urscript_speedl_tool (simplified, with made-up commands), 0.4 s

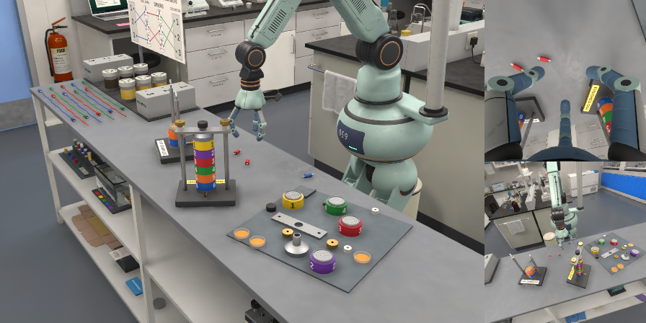R 15 641 1525, -1 100 0, -39 0 -92, 71, tips 0 -44 147, 38 22 146, -38 22 146. Base. Camera 783, -1 44 90, 100 2 0

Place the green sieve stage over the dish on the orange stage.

speedl(in_tool([0.220, 0.104, 0.028, 0.00, 0.00, 0.00]), a=5)
rq_move(126)
set_thumb([0.000, 0.000, 0.000])
set_index([0.000, 0.000, 0.000])
set_middle([0.000, 0.000, 0.000])
set_base([0.000, 0.000, 0.000])
